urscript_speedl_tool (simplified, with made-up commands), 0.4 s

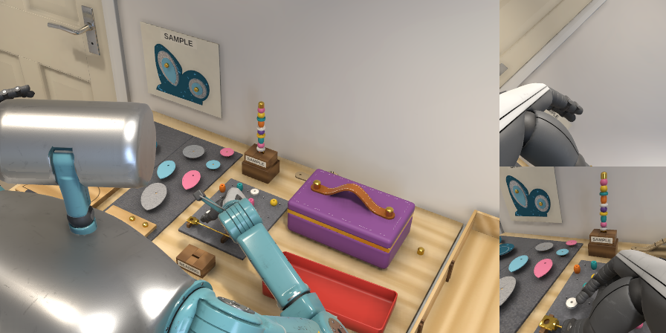R -93 956 1070, -60 71 37, 52 0 85, 14, tips 15 26 125, 15 66 125, 6 44 74. L -460 678 1057, 99 -10 -4, -2 26 -97, 96, tips 15 12 123, 21 -106 124, 4 -106 125. Base. Camera 1026, 0 61 79, 100 0 0

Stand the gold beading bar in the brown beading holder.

right: speedl(in_tool([0.005, -0.003, 0.037, 0.00, 0.00, 0.00]), a=5)
right: rq_move(218)
right: set_thumb([0.000, 0.000, 0.000])
right: set_index([0.000, 0.000, 0.000])
right: set_middle([0.000, 0.000, 0.000])
left: speedl(in_tool([0.000, 0.000, 0.000, 0.00, 0.00, 0.00]), a=5)
left: rq_move(0)
left: set_thumb([0.000, 0.000, 0.000])
left: set_index([0.000, 0.000, 0.000])
left: set_middle([0.000, 0.000, 0.000])
set_base([0.000, 0.000, 0.000])
